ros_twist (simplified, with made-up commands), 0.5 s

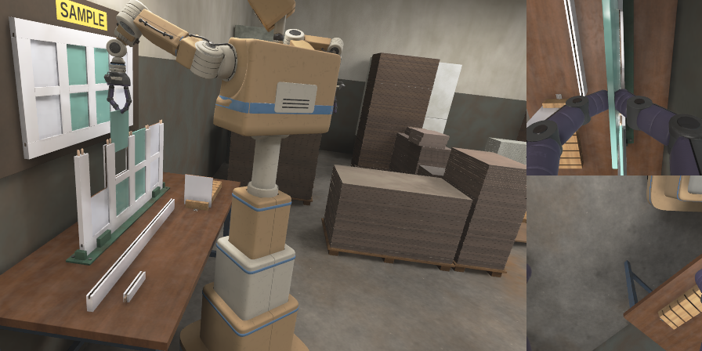R 171 -497 1293, 0 0 -100, 0 100 0, 126, tips 0 -74 146, 0 74 147. L 455 424 1234, -5 -2 -100, 68 73 -5, 0, tips 0 6 145, 0 -8 146. Base. Camera -971 825 1453, 73 -61 -30, -61 -78 11

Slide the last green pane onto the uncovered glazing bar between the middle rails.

right_twist: {linear: {x: 0.000, y: 0.001, z: 0.000}, angular: {x: 0.00, y: 0.00, z: 0.00}}
right_gripper: {position: 0.126}
right_thumb: {thumb_x: 0.000, thumb_y: 0.000, thumb_z: 0.000}
right_index: {index_x: 0.000, index_y: 0.000, index_z: 0.000}
left_twist: {linear: {x: 0.001, y: 0.001, z: -0.180}, angular: {x: 0.00, y: 0.00, z: 0.01}}
left_gripper: {position: 0.000}
left_thumb: {thumb_x: 0.000, thumb_y: 0.000, thumb_z: 0.000}
left_index: {index_x: 0.000, index_y: 0.000, index_z: 0.000}
cmd_vel: {linear: {x: 0.000, y: 0.000}, angular: {z: 0.000}}
